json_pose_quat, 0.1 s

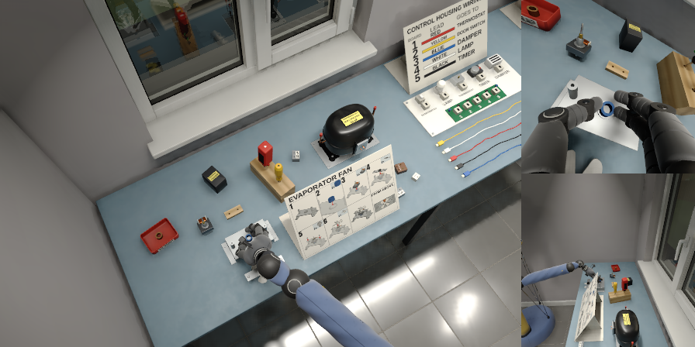R 407 -843 71, 34 -59 -73, -65 -71 27, 18, tips 0 -21 177, 15 19 178, -15 20 179. Base. Camera 272 -321 1642, 6 -44 -89, -100 -4 -4
{"arm": {"position": [0.407, -0.843, 0.071], "rotation": [0.246, 0.882, -0.295, 0.273], "gripper": 0.018, "thumb": [0.000, -0.021, 0.177], "index": [0.015, 0.019, 0.178], "middle": [-0.015, 0.020, 0.179]}, "base": [0.000, 0.000, 0.000]}

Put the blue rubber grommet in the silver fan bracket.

{"arm": {"position": [0.406, -0.845, 0.065], "gripper": 0.015, "thumb": [0.000, -0.019, 0.176], "middle": [-0.015, 0.018, 0.178]}}
